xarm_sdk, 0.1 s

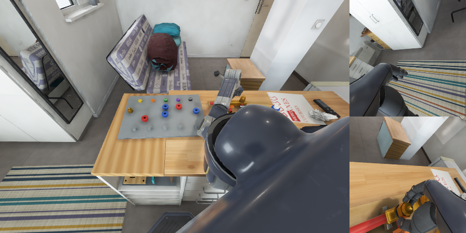R 310 -778 990, -1 1 -100, -3 -100 -1, 31, tips 15 24 124, 24 70 126, 6 70 125, -10 43 56, -22 42 50. L 422 329 1065, 0 0 -100, -100 0 0, 96, tips 15 12 123, 21 -106 124, 4 -106 125, -13 -107 122, -28 -104 102. Base. Head -45 48. Camera 89 -56 1549, 47 -47 -74, -71 -71 0
right.set_servo_cartesian([310.3, -778.1, 990.1, -179.6, 0.4, -1.8])
right.set_gripper_position(271)
right.move_thumb(15.3, 24.3, 124.5)
right.move_index(23.9, 70.3, 125.8)
right.move_middle(6.2, 69.5, 125.4)
right.move_ring(-9.9, 43.4, 55.7)
right.move_little(-21.8, 41.7, 50.5)
left.set_servo_cartesian([421.7, 329.2, 1065.2, 179.9, -0.1, -90.0])
left.set_gripper_position(850)
left.move_thumb(15.0, 12.0, 123.1)
left.move_index(21.1, -105.7, 124.2)
left.move_middle(4.0, -106.2, 125.3)
left.move_ring(-12.5, -106.9, 121.5)
left.move_little(-28.2, -104.4, 102.2)
base.move(0.0, 0.0, 0.0)
head.move(-44.9, 48.0)

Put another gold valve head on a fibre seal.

right.set_servo_cartesian([310.7, -779.4, 989.7, -179.8, -0.1, 24.3])
right.set_gripper_position(314)
right.move_thumb(14.7, 22.2, 124.5)
right.move_index(23.9, 72.7, 126.1)
right.move_middle(6.1, 71.0, 125.3)
right.move_ring(-9.9, 40.8, 60.3)
right.move_little(-21.3, 40.1, 55.1)
left.set_servo_cartesian([421.6, 329.0, 1065.3, 179.9, 0.0, -90.0])
base.move(0.1, 0.2, 0.0)
